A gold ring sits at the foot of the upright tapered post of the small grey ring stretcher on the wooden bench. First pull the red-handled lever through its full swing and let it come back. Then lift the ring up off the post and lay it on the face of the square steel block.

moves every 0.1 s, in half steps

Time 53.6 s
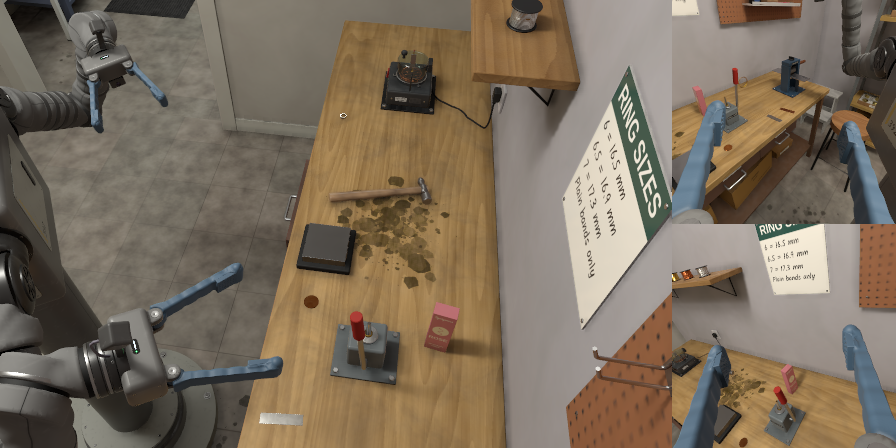C552 R478654333589514543543507410124e400723284 L397687466548520415412512453124e328746542

hold
R502504503
R507512510
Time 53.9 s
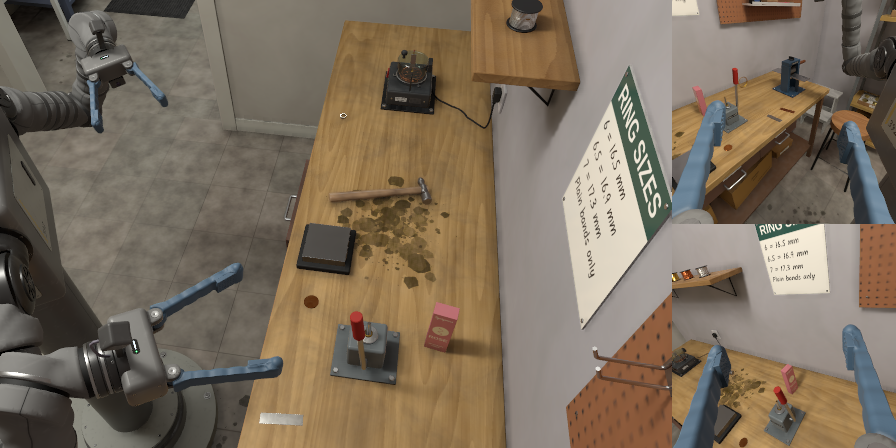C552 R478654333589514543543507410124e400723284 L397687466548520415412512453124e328746542

R519528521
R530546533500500500495
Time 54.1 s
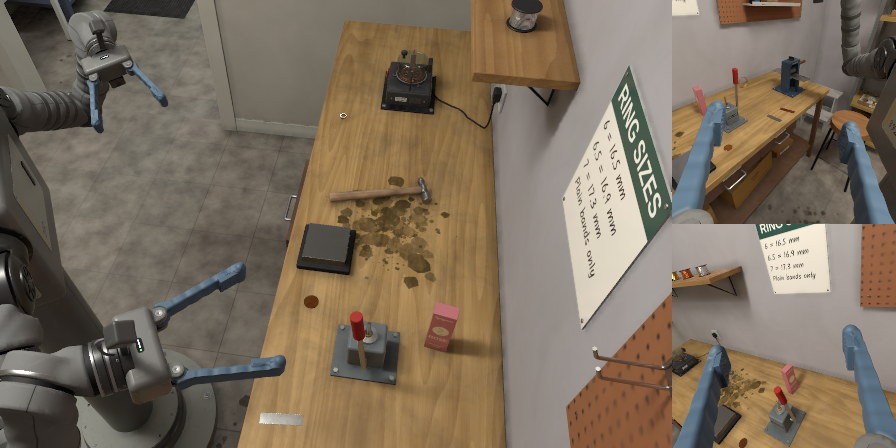C552 R479656334589514543543507410124e400724284 L397687466548520415412512453124e328746542

R542564546
R550578560500500500494
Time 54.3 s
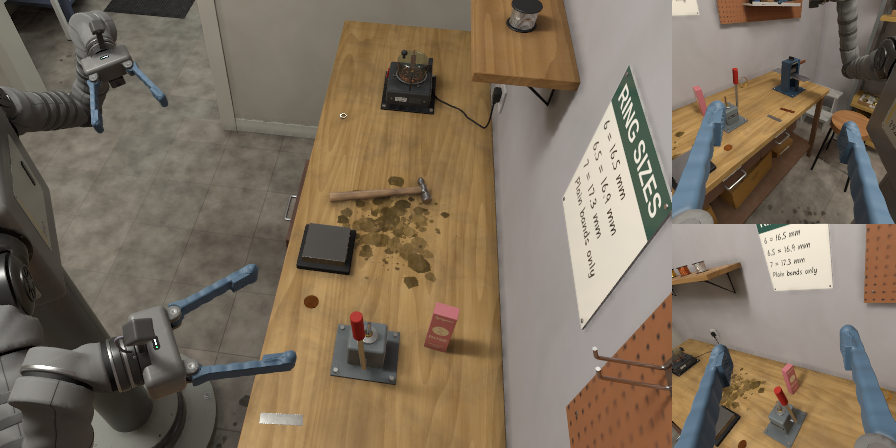C552 R481659337589514543543507410119e399727285 L397687466548520415412512453124e328746542

R553590570
R554594574500500500491
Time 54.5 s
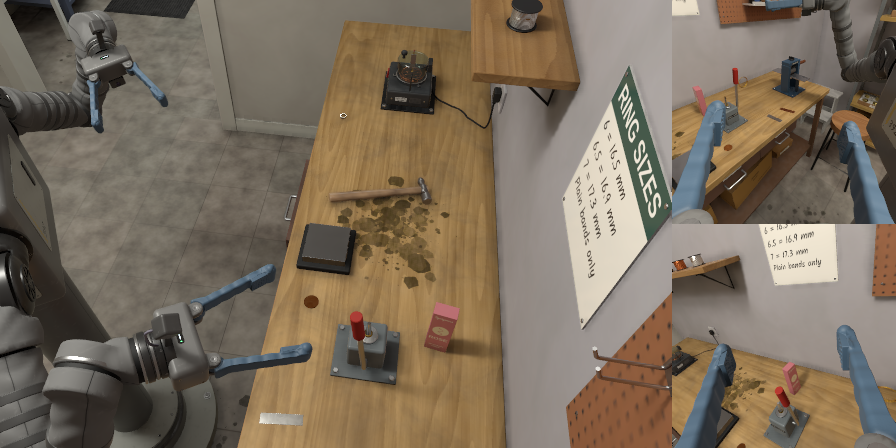C552 R487668344589514543542507410113e399731287 L397687466548520415412512453124e328746542

R552596576500500503500
R551596577500502503489
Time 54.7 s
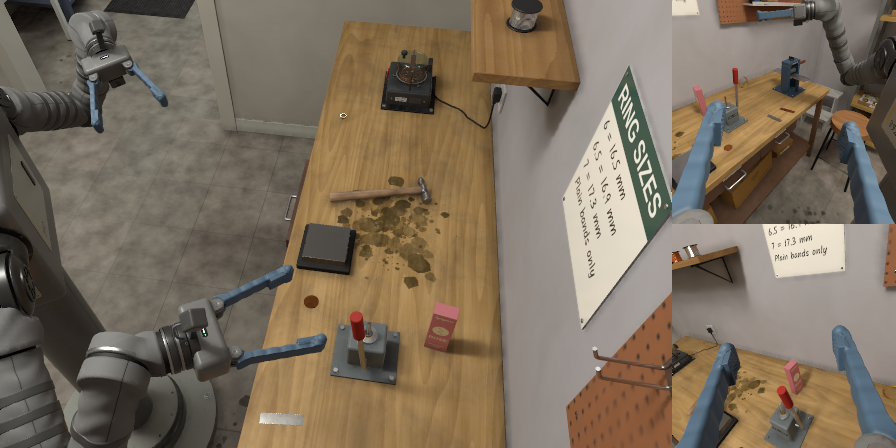C552 R492676350589515543542507410104e398735290 L397687466548520415412512453124e328746542

R550596575499504508500
R547598575496508515491
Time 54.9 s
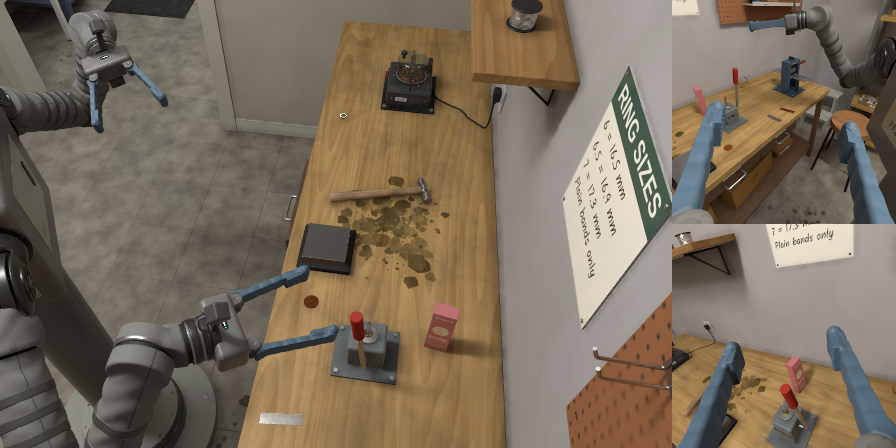C552 R496685357589516542541508409093e399737291 L397687466548520415412512453124e328746542

R541592567494510525500
R535582556494514532494
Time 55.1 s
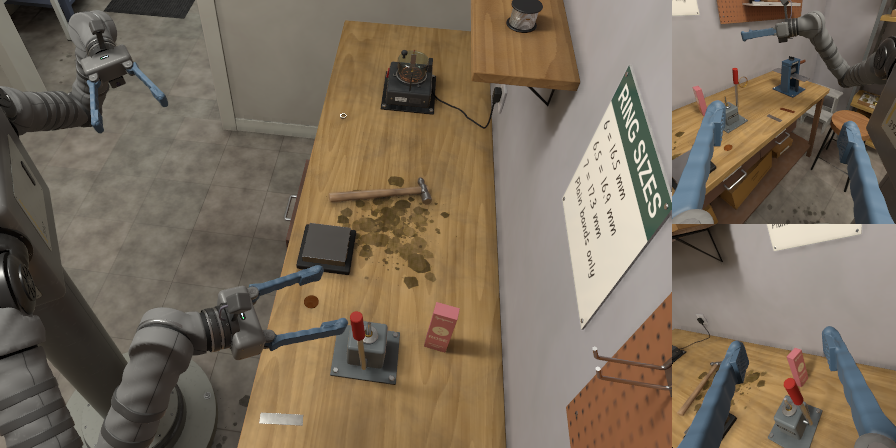C552 R500693363589522539538509408084e402735292 L397687466548520415412512453124e328746542

R528568544492516536500
R523556533492518539496
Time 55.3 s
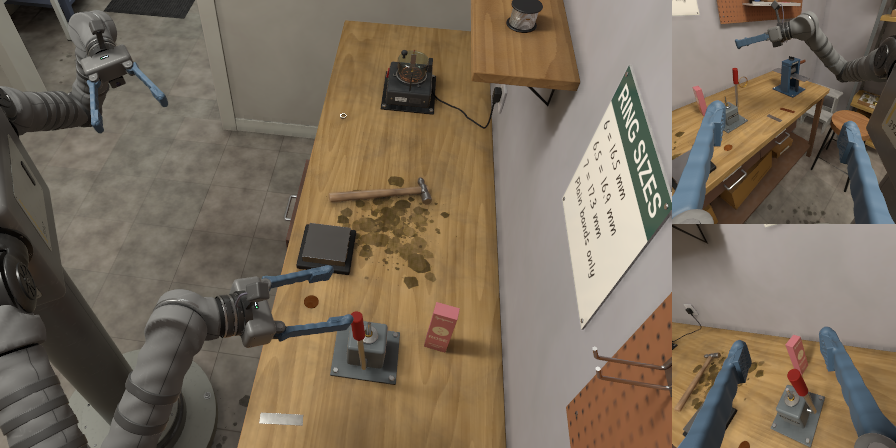C552 R503700368588532535533511406078e407729290 L397687466548521415412512453124e328746542

R517546525492518539500e566392495
R512542516492518539496e567408509
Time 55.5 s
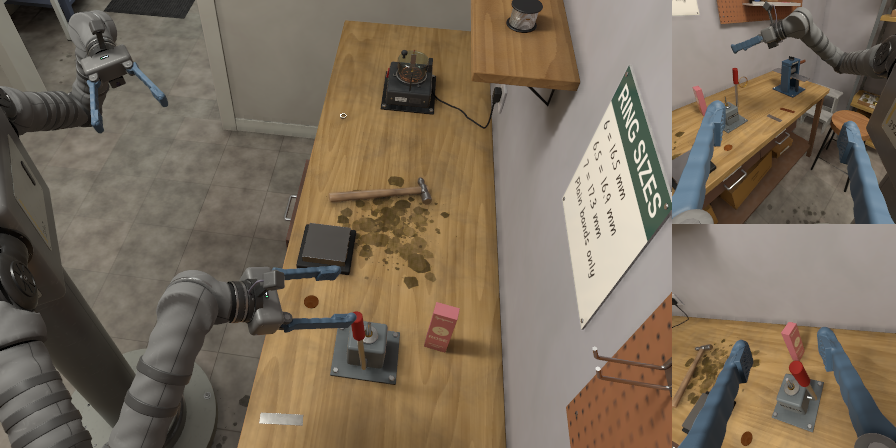C552 R505704370586543529526512404074e413719289 L397687466548521415412512453124e328746542

R511538512492518539500
R510534510492518539497
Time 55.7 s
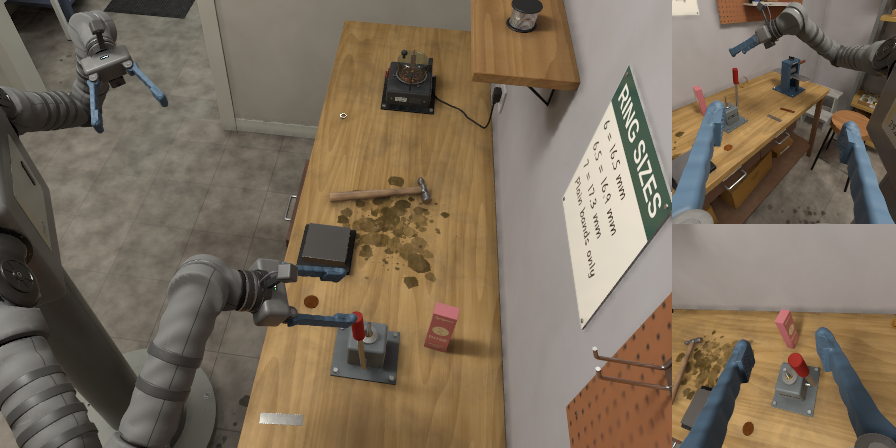C552 R506707371581553523519512403070e419712291 L397687466548521415412512453124e328746542

R506530511492518539500e569460548
R504528512493518540497e566458550
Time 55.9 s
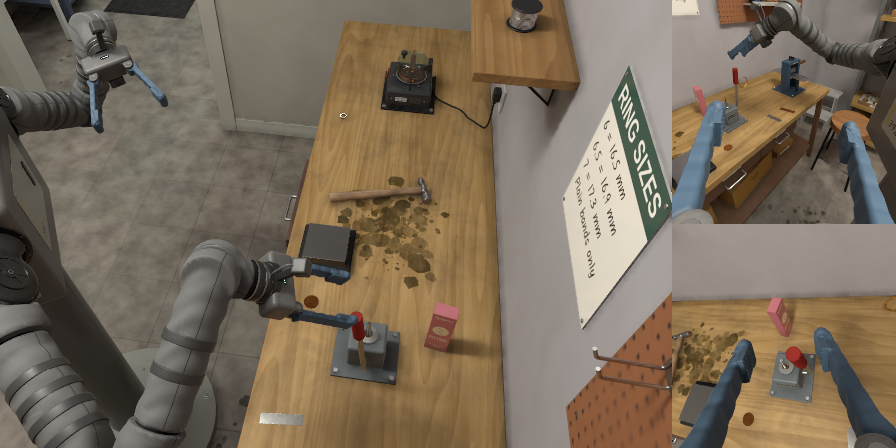C552 R507710372576563517512512402067e425709295 L397687466548521415412512453124e328746542

R504524509490518540500e562458551
R505522506492518539497e557458552
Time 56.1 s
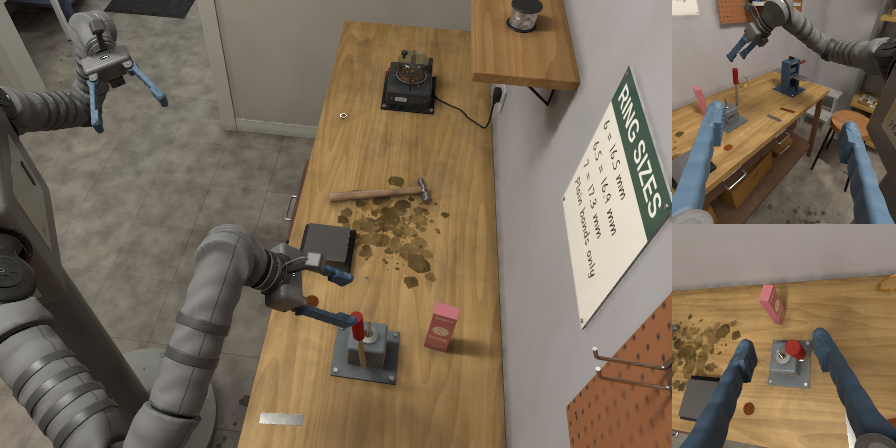C552 R507712373568572512505511401064e430706299 L397687466548521415412512453124e328746542

R502522506492518539500e552458551
R501520504492518539500e548456549
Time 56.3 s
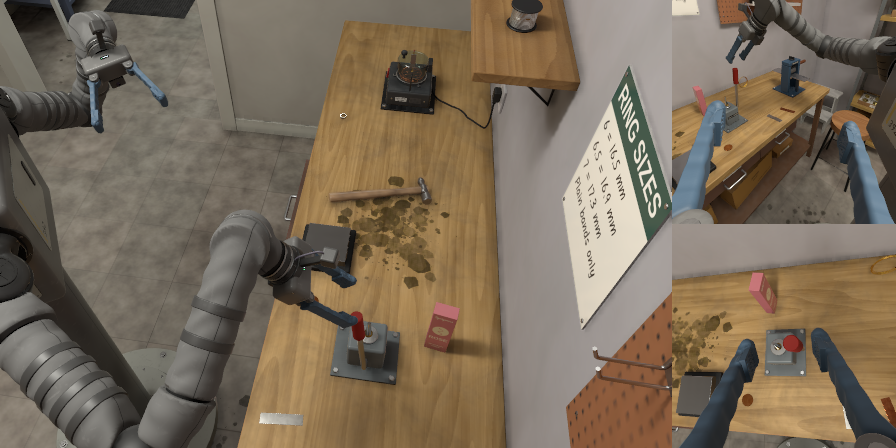C552 R507714373560580506499509400061e435702304 L397687466548521415412512453124e328746542

R501520504492518539500e542454549
R501518502492518539497e538450547
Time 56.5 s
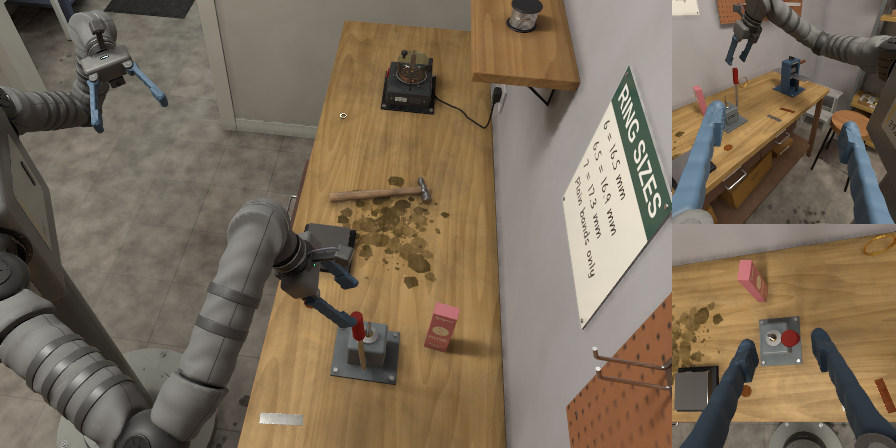C552 R508716374550586501492506400061e439698308 L397687466548521415412512453124e328746542

R500514500493516533500e529454538
R502510499495512526500e522462529
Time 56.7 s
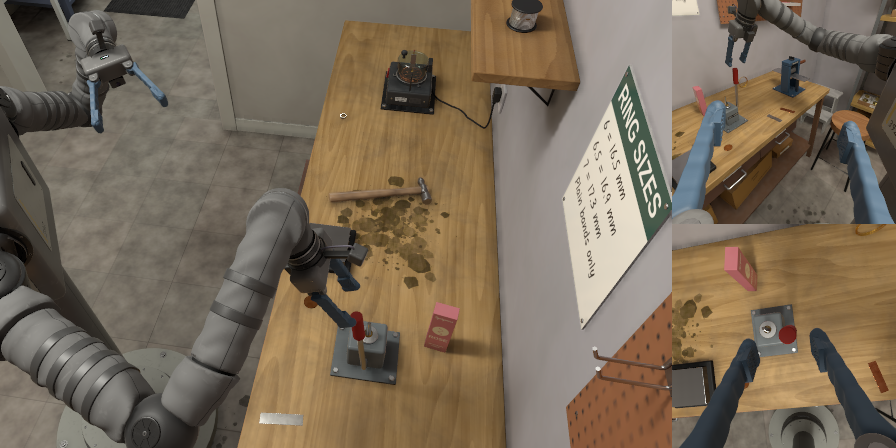C552 R508718374540591497487502401058e442694312 L397687466548521415412512453124e328746542

R500506500496508515500
hold
